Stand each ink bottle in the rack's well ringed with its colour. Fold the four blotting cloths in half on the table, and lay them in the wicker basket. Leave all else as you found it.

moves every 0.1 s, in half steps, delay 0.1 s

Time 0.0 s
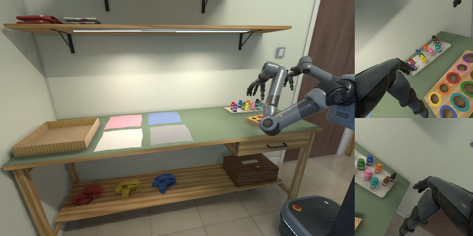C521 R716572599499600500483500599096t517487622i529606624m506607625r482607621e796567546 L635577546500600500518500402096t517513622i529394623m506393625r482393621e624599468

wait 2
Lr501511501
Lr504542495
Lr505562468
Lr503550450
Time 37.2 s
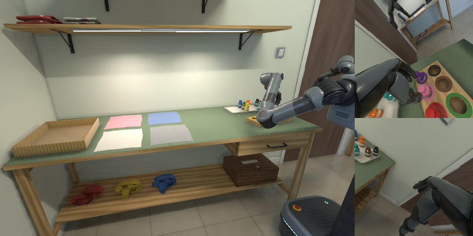C521 R774573584500600500483500599096t517487622i529606623m506607625r482607621e840577517 L676595565500600500413500451039t517481623i526426624m506425624r487460567e626593485

L475484580500480500500
L470496592500478500500
L469498593500476500500
L471498594502476501500
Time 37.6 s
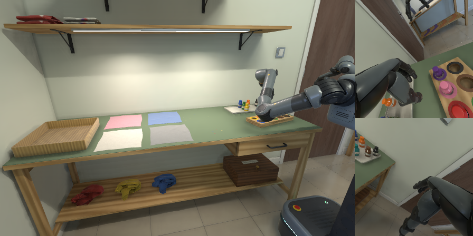C521 R774573585500600500483500599096t517487622i529606623m506607625r482607621e840577517 L669592584500600499422500438039t517481623i526426624m506425624r487460567e629587496

L472500592502476501500
L471500594502476501500
L469500593502476501500
L469500593502478501500
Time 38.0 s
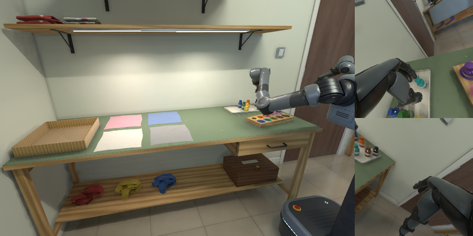C521 R774573585500600500483500599096t517487622i529606623m506607625r482607621e840577517 L663592603500600499434499425039t517481623i526426624m506425624r487460567e634579507

L469502593504478500500
L471504594504476500500
L473512589502478501500
L481534561501484503500
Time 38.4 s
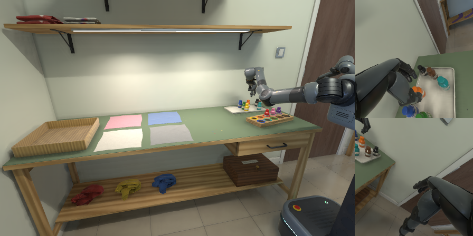C521 R774573585500600500483500599096t517487622i529606623m506607625r482607621e840577517 L656593623501600499446500416039t517481623i526426624m506425624r487460567e644568519

L490556533
L495560513504496502500
L496550505
L500534500
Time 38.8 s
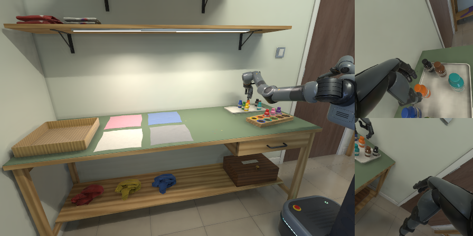C521 R774573585500600500483500599096t517487622i529606623m506607625r482607621e840577517 L655605627500600500450500413039t517481623i526426624m506425624r487460567e647570520

L503520499
L500508500500500500500
L500502500
hold
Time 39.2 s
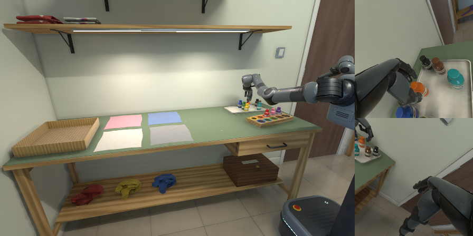C521 R774573585500600500483500599096t517487622i529606623m506607625r482607621e840577517 L655607627500600500450500413039t517481623i526426624m506425624r487460567e648571520

hold
Lt500497500i500502500m500502500
Lt500495500i500504500m500504500
Li500504500m500504500
Lt500496500i500504500m500504500
Lt500497500i500504500m500504500
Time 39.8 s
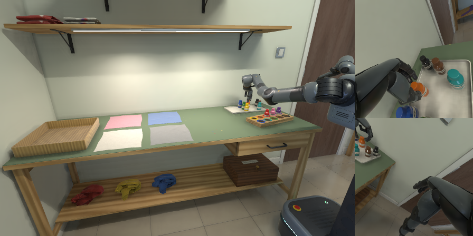C521 R774573585500600500483500599096t517487622i529606623m506607625r482607621e840577517 L655607627500600500450500413030t517476623i526430624m506430624r487460567e647571520

Lt500497500i500504500m500504500
Lt500496500i500504500m500504500
Lt500496500i500504500m500504500
Lt500496500i500504500m500504500
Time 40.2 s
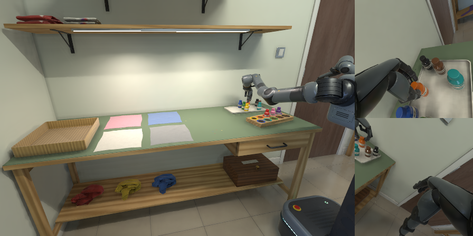C521 R774573585500600500483500599096t517487622i529606623m506607625r482607621e840577517 L655607627500600500450500413020t517472623i525435624m506435624r487460567e647571520

Lt500496500i500504500m500504500
Lt500501500i500504500m500502500
Lt500499500i500501500m500501500
Lt500492498i500502499m500503499r500500499
Lt501484496i500505498m500506498r500500497
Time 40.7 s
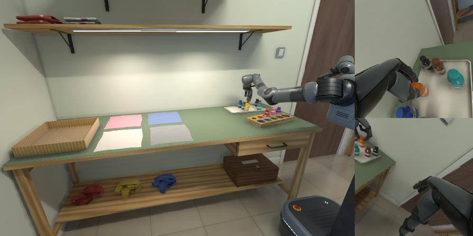C521 R774573585500600500483500599096t517487622i529606623m506607625r482607621e840577517 L655607627500600500450500413017t517471624i525438625m506437625r487460567e647571520

Lt502481494i499508498m500508497
L500498500i499508497m500508496r500500497
L500494500i499509497m500510496r500500497
L500486500r500500497
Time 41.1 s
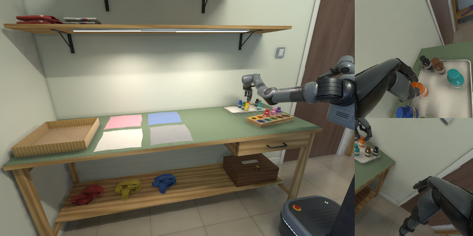C521 R774573585500600500483500599096t517487622i529606623m506607625r482607621e840577517 L655607627500600500450500413014t517468623i525439624m506437624r487460563e647571520

L500470500t502486496i499507498m500508497r500500497
L501456498t501488497i500506499m500507498r500500497
L501442498t501487496i499506498m500507497
L499430497t501485496i499508498m500508497r500499498
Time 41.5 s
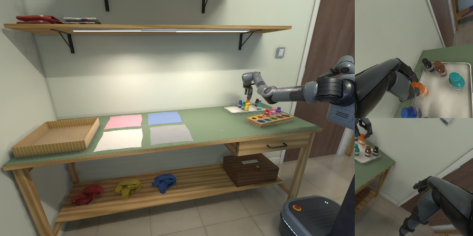C521 R774573585500600500483500599096t517487622i529606623m506607625r482607621e840577517 L655600627500600500450500413014t517469623i525438625m506437625r487460559e647568521

L498420488500502500500t502483495i499508497m500509496
L498420475500506500500t502482494r500499499
L495444446500512500500i499508497r500499499
L491476418500516500500r500499499
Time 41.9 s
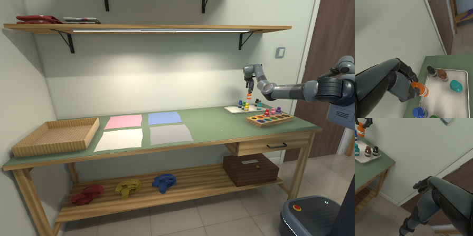C521 R775573585500600500483500599096t517487622i529606623m506607625r482607621e840577517 L655584624500600501448501415014t517468623i525439624m506437625r487459558e642565519

L489496404498520499500
L488500399497522501500
L490502400497522501500
L492502401498520499500
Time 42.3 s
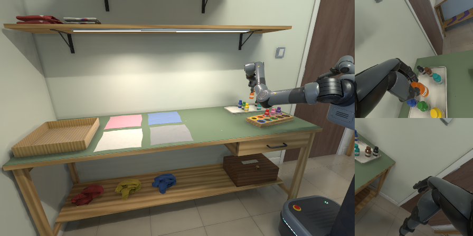C521 R774573585500600500483500598096t517487622i529606623m506607625r482607621e840577517 L653582601499600501435500424014t517468623i525439624m506437625r487458557e631576506

L492502401498520499500
L491502403498520499500
L491502403498522499500e466520438
L492502401496522500500e468518437
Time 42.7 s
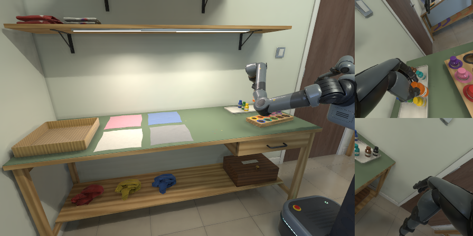C521 R774573585500600500483500598096t517487622i529606623m506607625r482607621e840577517 L651582582500600501426501433014t517468623i525439624m506437625r487458557e623583492

L490502400496520500500e473516436
L490504400498520499500e465502424
L490508405498522499500e468500421
L492516410498520499500e473498421
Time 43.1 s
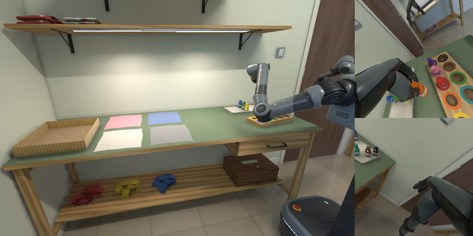C521 R774573585500600500483500599096t517487622i529606623m506607625r482607621e840576517 L650583561499600501416500445014t517468623i525439624m506437625r487458557e617585476

L496538438496514498500e478498428
L499556467496508498500
L499558487
L500548496
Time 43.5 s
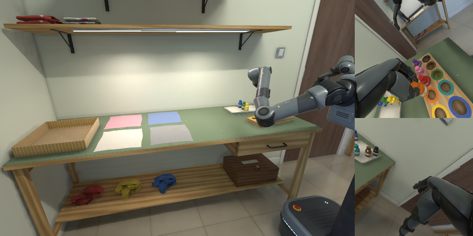C521 R774573584500600500483500598096t517487622i529606623m506607625r482607621e840577517 L649591550500600500412500453014t517468623i525439624m506437625r487458557e615586464

L500532500
L500518500
hold
L500502500
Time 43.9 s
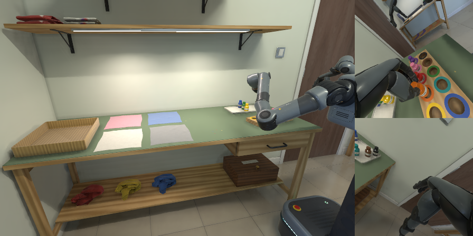C521 R774573585500600500483500599096t517487622i529606623m506607625r482607621e840577517 L649598550500600500412500453014t517468623i525439624m506437625r487458557e615588463

L500500500
hold
hold
L500504500
L503508499
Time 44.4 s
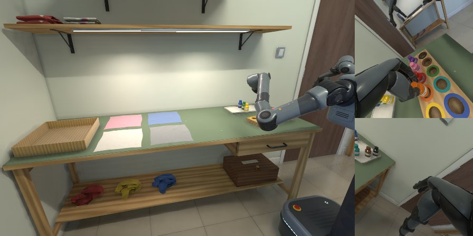C521 R774573585500600500483500599096t517487622i529606623m506607625r482607621e840577517 L649598550500600500412500453014t517468623i525439624m506437625r487458557e615588462

L503510499
L500508500
L500510500
L500510500
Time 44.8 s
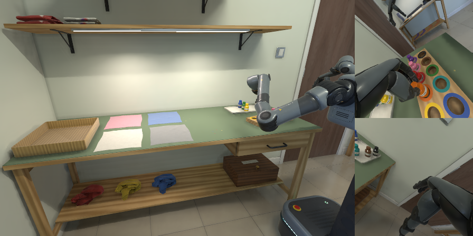C521 R774573585500600500483500599096t517487622i529606623m506607625r482607621e840577517 L649600550500600500412500453014t517468623i525439624m506437625r487458557e616589462

L500510500
L500510500
L501510498
L500510500
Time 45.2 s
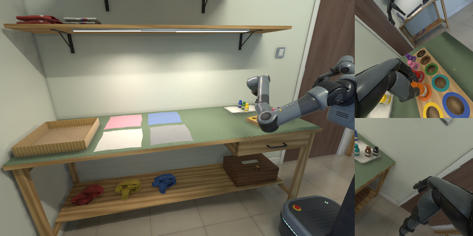C521 R774573585500600500483500599096t517487622i529606623m506607625r482607621e840577517 L649603549500600500412500453014t517468623i525439624m506437625r487458557e616590461

L500512500
L500512500t503483495m500510496r500499500
L500510500
L500510500
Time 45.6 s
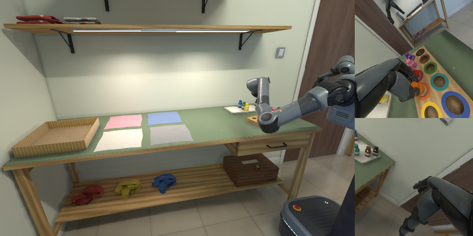C521 R774573585500600500483500599096t517487622i529606623m506607625r482607621e840577517 L649605550500600500412500453014t517468623i525439624m506437624r486457557e617591460

L500510500
L500510500
L500498500
L500498500
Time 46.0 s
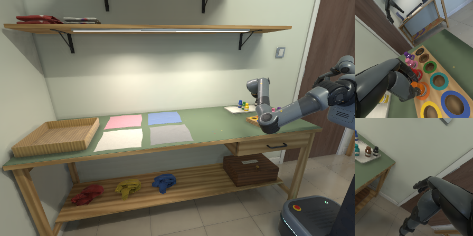C521 R774572584500600500483500599096t517487622i529606623m506607625r482607621e840577517 L649606549500600500412500453014t518469624i525439624m506438624r486457557e617591460

hold
hold
hold
hold
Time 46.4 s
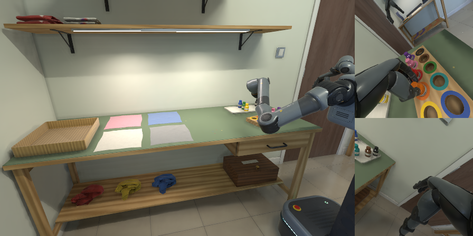C521 R774573585500600500483500599096t517487622i529606623m506607625r482607621e840577517 L649606550500600500412500453014t518469624i525439624m506438624r486457557e617591460

Lt501490497i500504499m500505498
Lt500499500i500501500m500501500
Lt500501500i500499500m500499500
Lt500501500i500498500m500498500
Lt500501500i500498500m500498500
Lt500502500i500497500m500497500
Lt500508500i501492500m500493500r500501503
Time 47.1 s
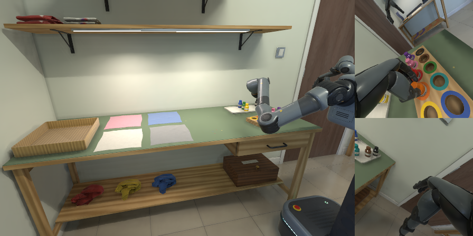C521 R774573585500600500483500599096t517487622i529606623m506607625r482607621e840577517 L649606550500600500412500453020t518472624i525436624m506435625r486457557e617591460

Lt500511500i501490500m500491500r500501505
Lt499508500r500501505
Lr500501505
Li500498500r500501504
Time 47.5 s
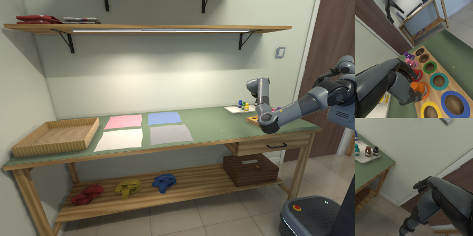C521 R774573585500600500483500599096t517487622i529606623m506607625r482607621e840577517 L649606550500600500412500453038t517481624i526426624m506426625r487458563e617591460

Lr500501504
hold
hold
L500494500
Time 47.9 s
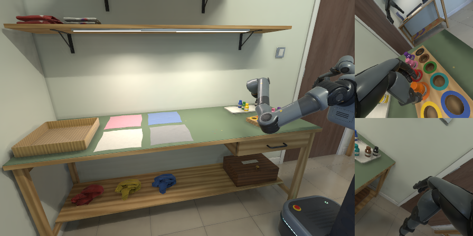C521 R774573585500600500483500599096t517487622i529606623m506607625r482607621e840577517 L649606550500600500412500453040t517482624i526425625m506426625r487459567e617591460

L500486500
L501472498
L500462500
L497450512500496500500
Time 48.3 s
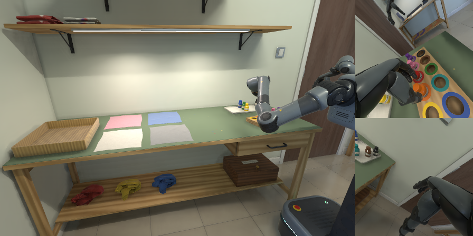C521 R774573585500600500483500599096t517487622i529606623m506607625r482607621e840577517 L649600550500600500412500453040t517482624i526425625m506426625r487459567e616589461

L496446529500494500500
L491462557500488500500
L487484581500482500500
L486496594500480500500
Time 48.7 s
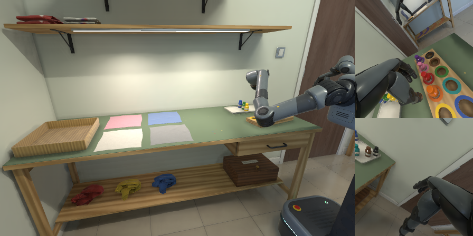C521 R774573584500600500483500599096t517487622i529606623m506607625r482607621e840577517 L647593561500600499416500446040t517482624i526425625m506426625r487459567e615584472

L487498597502480501500
L487498597503480499500
L487500597503480499500
L487500597502480501500
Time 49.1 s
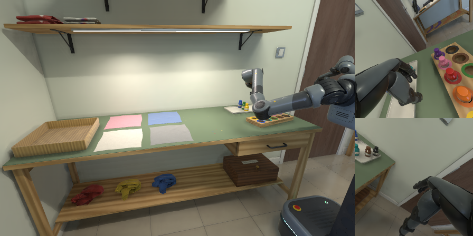C521 R774573584500600500483500599096t517487622i529606623m506607625r482607621e840577517 L644592581501600499425500434040t517482624i526425625m506426625r487459567e619580487

L487500597502478501500
L487500597502478501500
L487500597502480501500
L487500597504480502500
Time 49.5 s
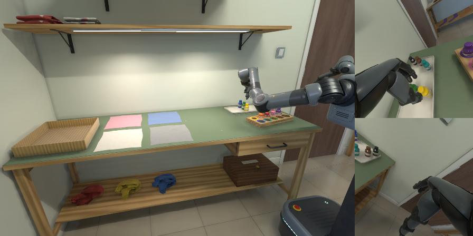C521 R774573585500600500483500599096t517487622i529606623m506607625r482607621e840577517 L641592602501600499436499423040t517482624i526425625m506426625r487459567e627574503

L489502597504480502500
L488506595502480501500
L490512589502480501500
L492532564504486502500
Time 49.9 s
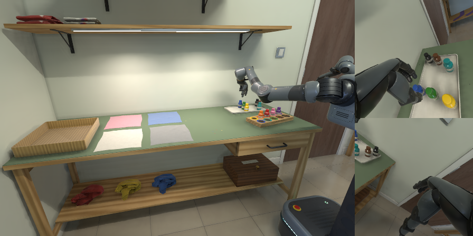C521 R774573585500600500483500599096t517487622i529606623m506607625r482607621e840577517 L638593622501600499447499415040t517482624i526425625m506426625r487459567e640562518

L496554535504492502500
L496560514
L498552504
L499536502
